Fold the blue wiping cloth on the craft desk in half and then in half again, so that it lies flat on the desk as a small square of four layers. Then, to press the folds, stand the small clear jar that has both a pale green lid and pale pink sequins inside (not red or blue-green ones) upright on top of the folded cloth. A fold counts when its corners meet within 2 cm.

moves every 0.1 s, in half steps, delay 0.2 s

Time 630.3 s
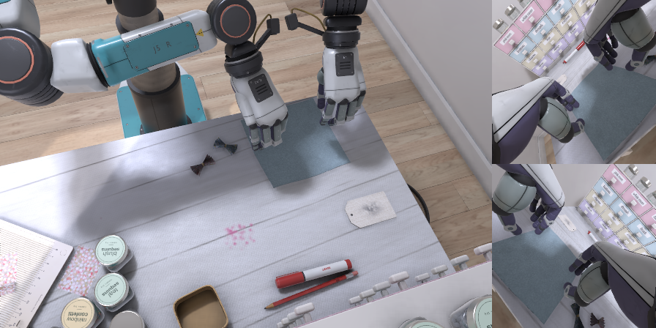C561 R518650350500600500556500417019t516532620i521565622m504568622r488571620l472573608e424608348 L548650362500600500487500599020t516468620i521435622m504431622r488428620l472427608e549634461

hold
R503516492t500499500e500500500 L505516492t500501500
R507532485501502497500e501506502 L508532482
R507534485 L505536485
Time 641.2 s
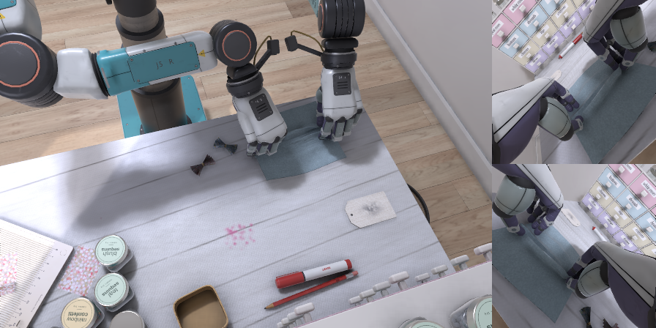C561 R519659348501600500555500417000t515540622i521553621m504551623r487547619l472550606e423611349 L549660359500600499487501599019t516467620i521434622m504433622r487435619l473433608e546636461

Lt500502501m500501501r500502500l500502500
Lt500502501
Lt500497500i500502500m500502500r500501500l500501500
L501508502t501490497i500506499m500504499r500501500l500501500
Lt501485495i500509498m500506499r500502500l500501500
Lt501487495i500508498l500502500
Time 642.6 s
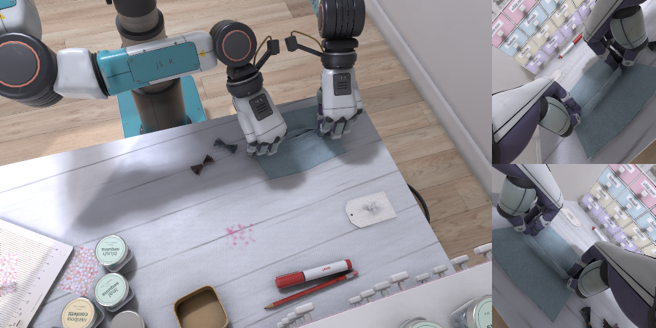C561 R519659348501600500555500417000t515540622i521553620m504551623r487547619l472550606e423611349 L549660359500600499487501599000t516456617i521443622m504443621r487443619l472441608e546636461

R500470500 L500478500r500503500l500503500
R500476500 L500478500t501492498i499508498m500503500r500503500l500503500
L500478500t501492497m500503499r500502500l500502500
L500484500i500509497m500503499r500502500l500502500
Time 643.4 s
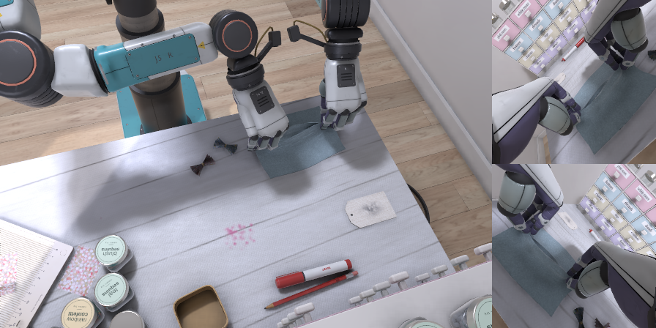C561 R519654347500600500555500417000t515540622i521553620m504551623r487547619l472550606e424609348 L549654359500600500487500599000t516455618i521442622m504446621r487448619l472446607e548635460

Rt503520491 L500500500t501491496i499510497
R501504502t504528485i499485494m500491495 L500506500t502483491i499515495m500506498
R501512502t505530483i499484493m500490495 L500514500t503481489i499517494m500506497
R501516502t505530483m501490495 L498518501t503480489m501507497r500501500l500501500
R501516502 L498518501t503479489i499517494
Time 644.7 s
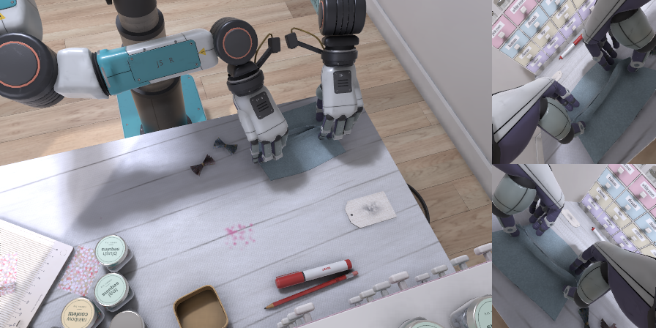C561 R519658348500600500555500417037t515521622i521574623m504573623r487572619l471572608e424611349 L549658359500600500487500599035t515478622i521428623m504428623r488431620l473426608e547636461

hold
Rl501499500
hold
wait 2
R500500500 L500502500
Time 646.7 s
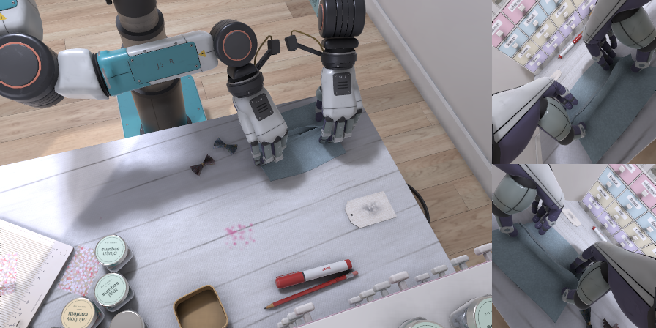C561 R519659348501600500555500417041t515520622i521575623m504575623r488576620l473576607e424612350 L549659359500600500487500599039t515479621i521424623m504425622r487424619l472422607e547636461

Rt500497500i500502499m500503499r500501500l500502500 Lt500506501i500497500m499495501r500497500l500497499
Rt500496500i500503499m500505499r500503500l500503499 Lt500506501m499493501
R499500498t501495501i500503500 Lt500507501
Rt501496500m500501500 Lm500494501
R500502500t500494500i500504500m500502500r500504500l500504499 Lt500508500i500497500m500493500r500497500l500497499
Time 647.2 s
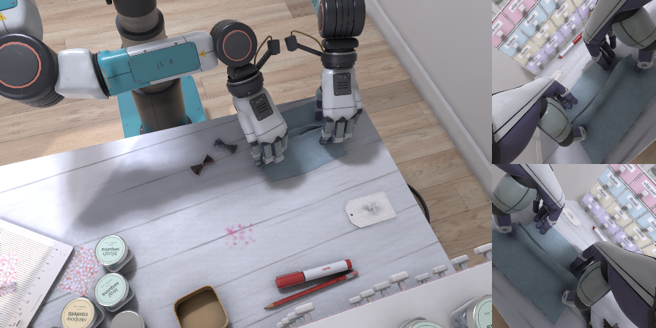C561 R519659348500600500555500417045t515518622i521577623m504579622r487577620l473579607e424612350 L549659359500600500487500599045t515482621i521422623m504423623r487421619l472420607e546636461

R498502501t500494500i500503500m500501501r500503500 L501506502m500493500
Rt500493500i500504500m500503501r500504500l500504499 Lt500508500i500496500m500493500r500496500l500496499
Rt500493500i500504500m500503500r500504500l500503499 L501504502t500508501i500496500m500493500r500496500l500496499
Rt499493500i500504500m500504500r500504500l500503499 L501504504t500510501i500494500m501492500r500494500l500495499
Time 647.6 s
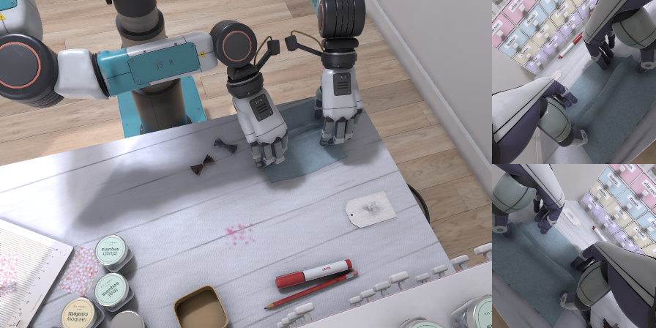C561 R519659348500600500555500417054t516512622i521581623m504582623r487582620l473583606e423612349 L549659359500600500487500599056t515488621i521419623m504416623r487418619l472417606e546636461

Rt499493500i500504500m500506500r500505500l500504499 Lt500509500m501492500l500496499
R497500499t498493500i500504500m500506500r500504500l500504499 L501506502t499510500i500495500m500497500r500495500l500496499
R497502499t498492500i500504500m500506500r500505500l500504498 Lt498509499m500501500r500496500l500496499
Rt498493500i500504500m500505500r500504500l500504499 L501504502t498510499i500495499m500499500r500494500l500495498
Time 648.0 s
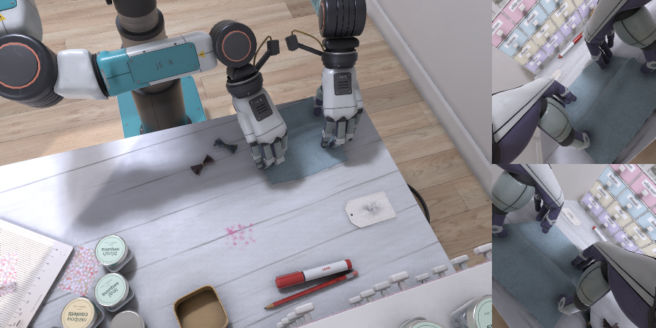C561 R519659348500600501555500417066t516505622i521586623m504586623r487587620l473587605e423612349 L549659359500600500487500599070t517495622i521413623m504408623r487413619l472412605e547636461

Rt498493499i500505499m500507500r500505500l499504498
L503504501t498505499
Rt498497500m500505500 L503504501t499499500i500502500m499501500r500501500l500501500
Rt499500501i500498500m501500500r500499500l500499500 Lt500490502i500506501m499503501r500505500l500504502
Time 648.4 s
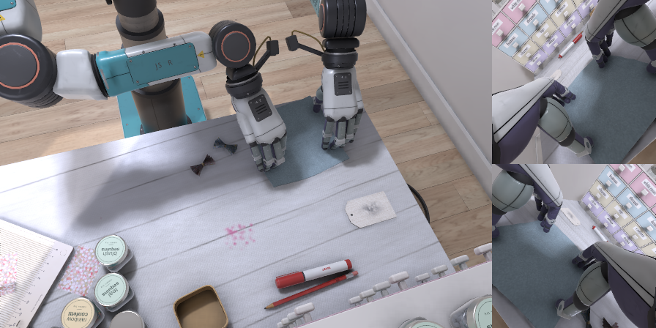C561 R518659347500600501555500416077t516499622i521591623m504592623r487591620l472591603e423612349 L550659359500600500487500599081t515504621i521409622m504408623r487407620l472408603e547636461

R498502501t500509501i500494501m500497500r500495500l500496501 L501506502t500482501i500509501m499505500r500508500l500506502
R497500499t501516501i500491501m500493500r500493500l501495502 L501504502t500479501i500509501m500506500l500505502
R499496498t501521500i500490501m500492500r500494500l500495502 L500498500t500485501i500505501l500504501
R502490499t500514500r500494500l500495502 L501492497t501493500m500504500r500505500l500504501
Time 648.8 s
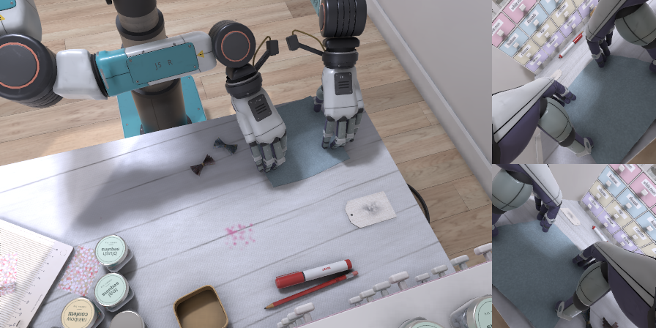C561 R518659348500600501555500417076t515499622i521589623m504592623r487590620l472590603e423612349 L550659359500600500487500599072t515499622i521414623m504410623r487412620l472412604e547636461

R503488501t500505500i500497500m500496500r500494500l500495502 L500490500t500501500r500505500l500505501
R500488500t499489500i500509499m500504500r500505500l500505498 L499488503t500507499i500495499m500497500r500499500l500501501
Rt500486500i500512499m500507500r500510500l500508497 L500494500t500509499i500490498m500493500r500490500l500493498
Lt500508499m500493500r500489500
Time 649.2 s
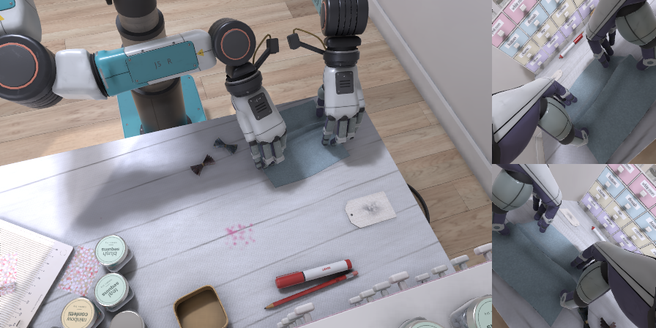C561 R518658347500600500555500417053t515515622i521581623m504585623r487583620l472584606e423611349 L550658359500600500487500599057t515489622i521418624m504415623r487418620l472417606e547635461

Rm500504500 Lt500505500l500492497
R499498503 Lm500498500
Rt500503499i500498500m500497500r500499500l500498501 Lt500498500i500503500m500503500r500503500l500503501
R502498499500498500500t500507500i500494501m500493500r500495500l500495502 L499496503500496500500t500494500i500507501m500507500r500507500l500507503
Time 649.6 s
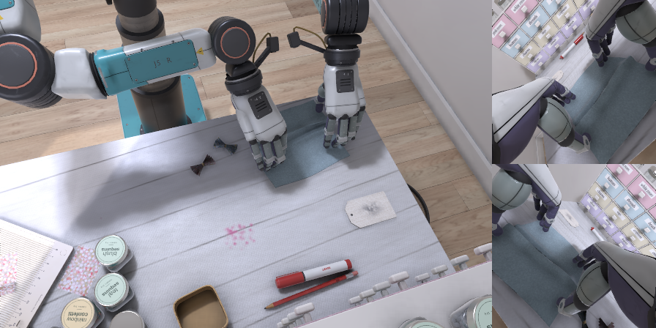C561 R518657347500600500555500417076t515502622i521593622m504592623r487594620l472593603e423611349 L550657359500600500487500599074t515497622i521408622m504408623r487407620l472408603e547635461

R503498497t500510500i500491501m500490500r500492500l500492503 L497496503500494500500t500491500i500510501m500510500r500510500l500510503
R503498497498496501500t500511500i500491501m500489500r500490500l501490503 L496498501500494500500t500489500m500511500r500511500l500509502
R503498497498494501500i500494500m500495500r500490500l501496501 L498500501500494500500t500491500m500505500r500504500l500503501
R503496497i500496500m500496500r500497500l500496501 L500504500t500493500i500502500m500505500r500505500l500501500
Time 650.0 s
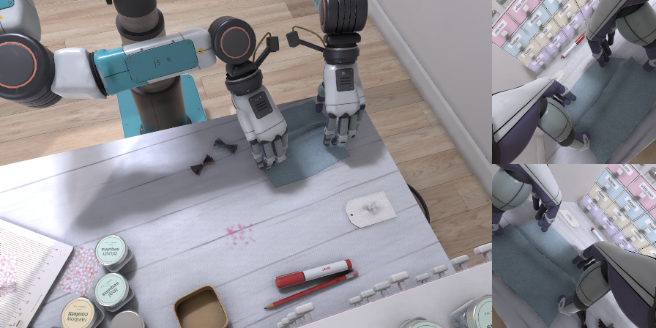C561 R518657347500600500556500417065t516508622i521588623m504587623r487589620l472588605e423611349 L550657359500600500485500599064t515493622i521414623m504414623r487413620l472414605e547636461

R502498495500496500500t499499500r500496500 L498506501m500503500r500503500l501501500
R501506497i500497500 L498504501t500501500
R500510500t499500500i500498500 Lt499500500i500501500l500501500
Rt500502500m500498500 Lt500499500i500501500l500501501
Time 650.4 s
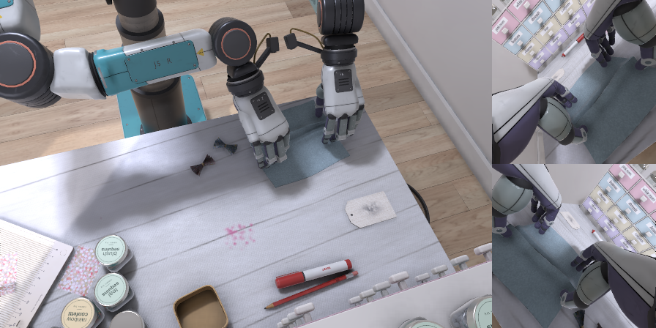C561 R519657346500600500559500419051t515515622i521581623m504580623r487581620l472582606e423610348 L549658359500600500482500598048t515483622i521419623m504421623r487421620l472419606e546636461

Rt500499500m500499500l500501500
Rt501500500l501500500 Lt500499500i500501500
Rt501507499i500496500m500499500
Rt500502500i500499500m500501500 L500500500i500501500
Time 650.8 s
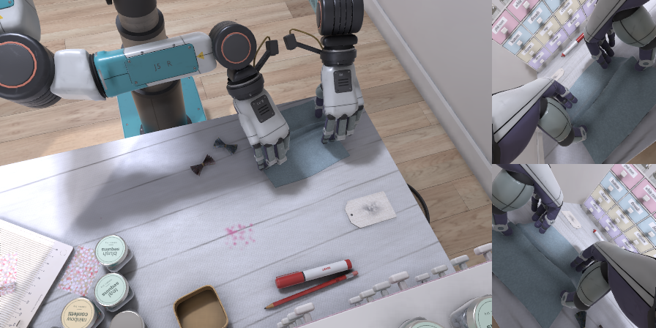C561 R519658346500600500559500419049t515515622i521579623m504578623r487579620l472582606e423611349 L549658359500600500482500598047t515483622i521420623m504422623r487422620l472420607e546636461

R500504500i500501500 L500504500i500497500
R500506500i500502500 L500508500t500493499i499500500m500502500
R498506501 L501508502t500499500i500498500m500501500
R498506501 L501508502t500501500i500501500
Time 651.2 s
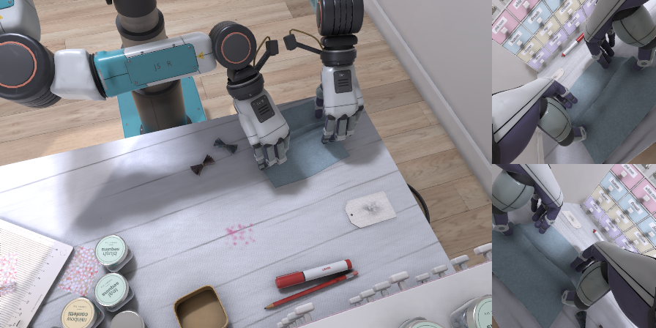C561 R519659346500600500559500419047t515517622i521579623m504579623r487579620l473581606e423611349 L549659359500600500482500598047t515483622i521419623m504422623r487422620l472420607e546637461

R500508500 L501510502
R500508500 Lm500499500
L499508503
Li500501500
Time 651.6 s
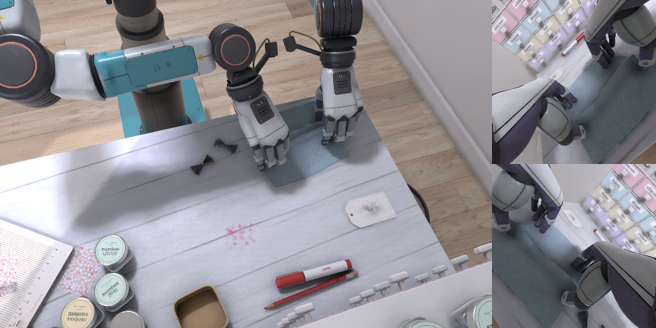C561 R519659346500600500559500419048t515516622i521579623m504579623r487579620l473581606e423612349 L549659359500600500482500598044t515480621i521419623m504423623r487422620l472420607e546637461

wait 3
Rt501502500i500498500m500498500r500497500l500498500 Lt500500501m500502501r500503500l500502500
Rt500504500i500496500m500495500r500494500l500495501 Lt500498501i500496500m500504501r500505500l500505501
Rl500496501 Lr500506500l500504501
Ri500495500m500495500r500494499l500499500 L501508502t500497501i500496500m500505500r500506500l500504501
R499506498i500494500m500495500r500493499l500497500 Lt500496500i500496500m500506500r500506500l500506500
Ri500494500m500495500l500495501 Lm500506500r500506500l500505500
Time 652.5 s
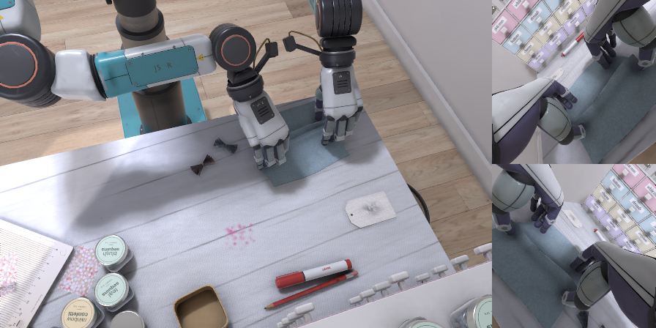C561 R519659346500600500559500420043t514518622i521576623m504575623r487574620l473577607e423612349 L549659359500600500482500598043t515479622i521417623m504425623r487427620l472425608e546637461

Rt501504500i500494500m500495500r500495500 L500508500t500496500i500497500m500506500r500506500l500504500
Rt501505500i500494500m500495500r500496500l500494500 Lt500496500i500497500m500506500r500506500l500505500
Ri500494500m500495500r500496500 Lt500496500m500506500r500506500l500506500
Rt500505500i500493499m500495500r500496500 Lt500496500m500506500r500506500
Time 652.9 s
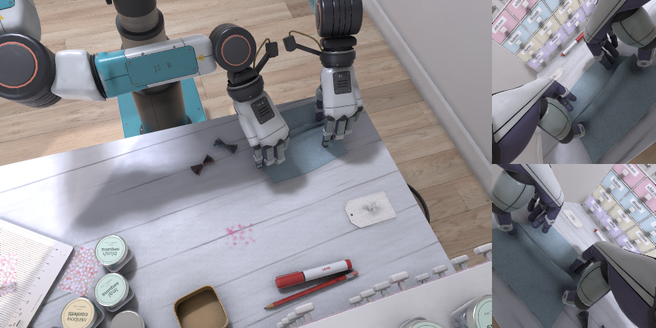C561 R519659346500600500559500420037t514518622i521569623m504571623r487568619l473573608e423612349 L549659359500600500482500598040t515477622i521413623m504430623r487433620l472430608e546637461

Rt500505500i500493499m500495500r500496500l500495500 Lt500495500m500506500r500506500l500505500
Rt500505500m500495500r500496500l500494500 Lm500506500r500506500l500505500
Rt500505500m500495500r500496500l500494500 Lt501495500m500506500r500506500
Rt500505500i500498499m500495500r500496500l500496500 Lt501495500m500506500r500506500l500504500
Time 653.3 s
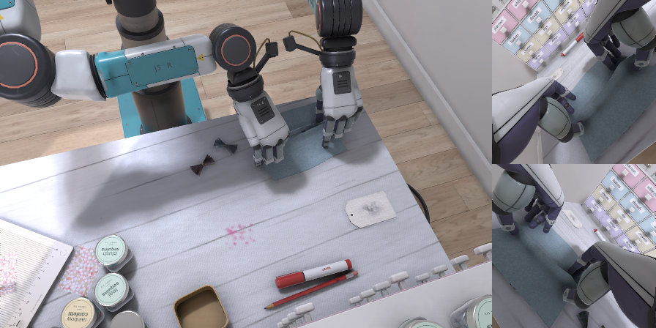C561 R519659346500600500559500420025t515523622i521560622m504564623r487563619l473567608e423612349 L549659359500600500482500598033t514473622i521411623m504438623r487441620l472437608e546637461

Rt501505500i500496499m499495500r500496500l500496500 Lt501495500m500506500r500506500l500504500
R497508499t501505500i500497499m499495500r500496500 L501510502t500495500m500506500r500506500l500505500
Rt501506500i500502501m500495500r500496500l500496500 Lt500495500m500506500r500505500l500505499
Rt500506500m500495500r500496500l500497500 Lt500495500m500506500l501505499
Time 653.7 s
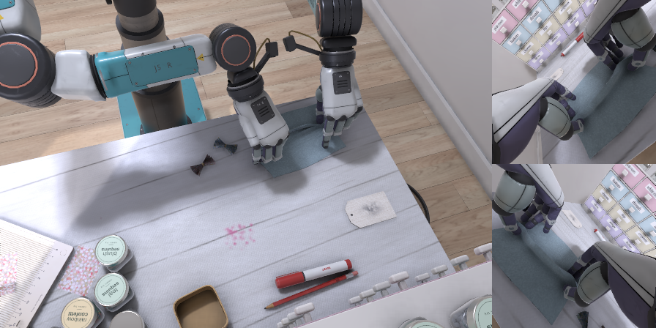C561 R519659346500600500559500420017t514526622i521557621m504559623r487558619l472562608e423612349 L549659359500600500482500598027t515470622i521411623m504444623r487448620l472441608e546637461

Rt500506500m500495500r500496500l500496500 Lt500495500m500505500l500505499
Rt500506500i500499500m500495500r500496500l500496500 Lt500495500l500504499
R497506499t500506500i500496499m500495500r500496500l500496499 L503508501t500494500
Rt500505500m500495500r500496500l500495499 Lt501496498i500502500m500502499r500493500l500496501
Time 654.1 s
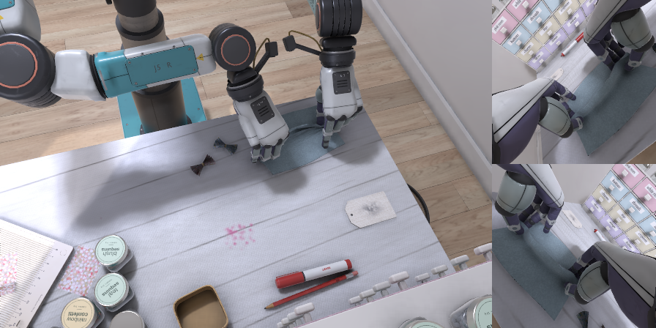C561 R519659346500600500559500420008t515533622i521559622m504553623r487553619l472557608e423612349 L549659359500600500482500598019t515465622i521411623m504451623r487452620l472448607e546637461

Rt500505500i500496499r500496500l500495499 Lt501488496i500506501m500505498r500486500l500487502
R497508499t500506500m500499499l501500500 Lt502482492i500510501m500507497
Ri500498499m500500499r500499500l500499500 L501510502t502481492i500510501m501507497
Rt500503499i500496499l500498500 Ll501497500
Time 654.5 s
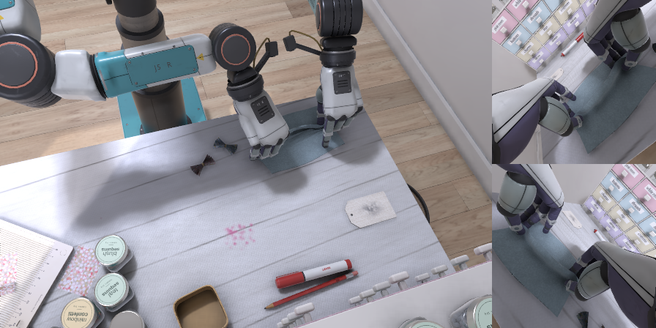C561 R520659346500600499559499420001t515536622i521555621m504550624r487549619l472552607e423612349 L549659359500600500482500598016t515463622i521413623m504452623r487447620l472445607e546637461

Rt500501499i500497499
Ri500499500 Lt498493497
Ri500497499 Lt498488496i500506499r500503500l500503500
R497506499t500503500i500499500 L499510503r500506500l500506500
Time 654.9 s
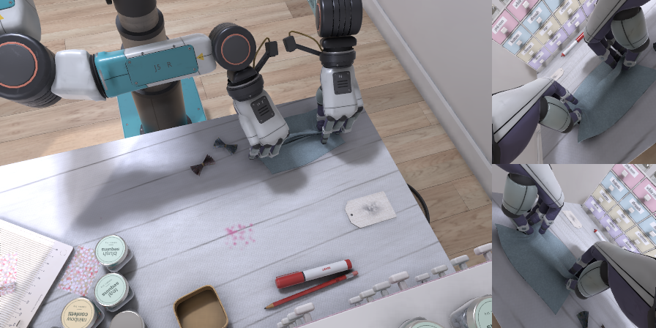C561 R519659346500600500559499420000t515538622i521553621m504551623r487548619l472550606e423612349 L550659359500600500482501598000t520451618i521423624m505453623r487439620l473437608e546637461

Rt501509497i500496499m500497499
Rt502516494i499493498m501495498
Rt502520491i499490496m501493497 L501510502
Rt502519492 Lt498498499
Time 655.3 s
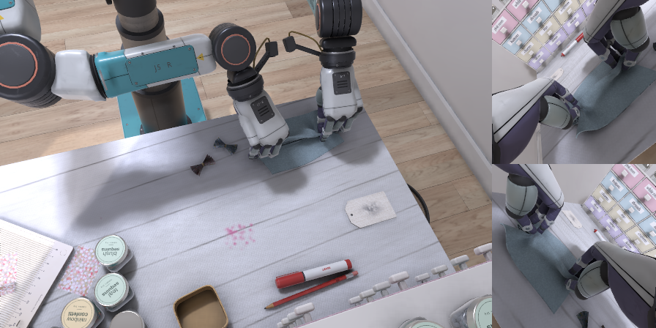C561 R519659346500600500559500420000t515538622i521553620m504551623r487548619l472550606e423612349 L549659359500600500482500598000t520443616i521429623m505456622r487443620l472442608e546637461

hold
Lt498498499
hold
L500500500500500500500t499493496i500504499m500503498
L501500502t500487492i500508499m500505497
L501502502502500499500t499489493i500508499m500503497
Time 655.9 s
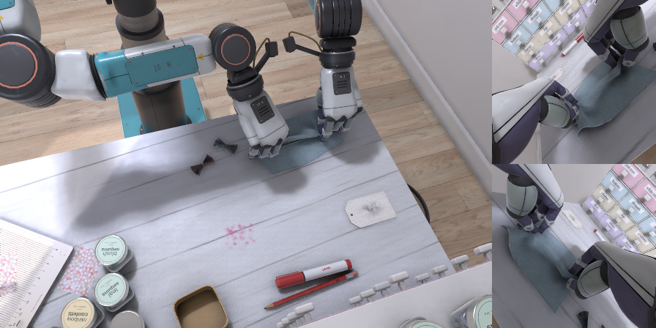C561 R519659346500600499559499420000t516540622i522553620m504550623r487548619l472550606e423612349 L549659359500600499482501598000t519442615i521428623m505457621r487444620l473443608e545637461

Lt498504500i500505499m499493501r500494500l499494501
Lt497525507i499500500m499474505r500485500l499487501
Lt497539509i500497500m499466504r500481500l499483500
Lt497539507m499474502r500486499l501487499
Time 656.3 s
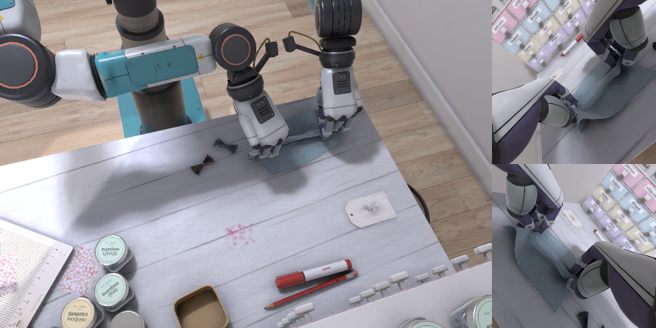C561 R519659346500600499559499420000t516540622i522553620m504550623r487548619l472550606e423612349 L549659359500600500482501598000t518443614i521429623m505453621r487439620l472438608e545637461

Lt497535503i500496500m499482500l501492499
Lt498528501m500490499l501496499
Lt498523500m500496500r500499500
Lt497517500m500499500
